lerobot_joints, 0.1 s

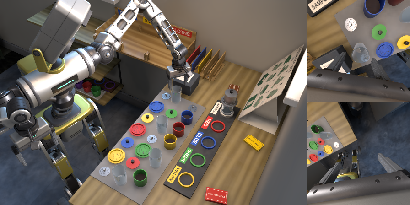R joints 118 64 -83 129 -59 106 -109, 287 -227 348, 0 0 -100, 0 -100 0, 110. L joints 18 119 -58 111 108 -48 -29, 235 530 122, 0 0 -100, -41 -91 0, 76. Torso joints 462. Base. Camera 994 -350 1209, -50 47 -73, 69 72 -2
{"right_j1.pos": 117.8, "right_j2.pos": 63.7, "right_j3.pos": -82.8, "right_j4.pos": 129.3, "right_j5.pos": -59.2, "right_j6.pos": 106.0, "right_j7.pos": -109.2, "right_grip.pos": 100, "left_j1.pos": 17.5, "left_j2.pos": 118.7, "left_j3.pos": -57.9, "left_j4.pos": 111.0, "left_j5.pos": 108.0, "left_j6.pos": -47.5, "left_j7.pos": -29.1, "left_grip.pos": 70, "t1.pos": 462.2, "forward.pos": 0.0, "left.pos": 0.0, "turn_left.pos": 0.0}

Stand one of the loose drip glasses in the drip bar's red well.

{"right_j1.pos": 117.8, "right_j2.pos": 63.7, "right_j3.pos": -82.8, "right_j4.pos": 129.3, "right_j5.pos": -59.1, "right_j6.pos": 106.0, "right_j7.pos": -109.2, "right_grip.pos": 100, "left_j1.pos": 17.1, "left_j2.pos": 118.3, "left_j3.pos": -58.2, "left_j4.pos": 111.3, "left_j5.pos": 107.2, "left_j6.pos": -46.8, "left_j7.pos": -28.4, "left_grip.pos": 70, "t1.pos": 462.2, "forward.pos": -0.1, "left.pos": 0.0, "turn_left.pos": 0.0}
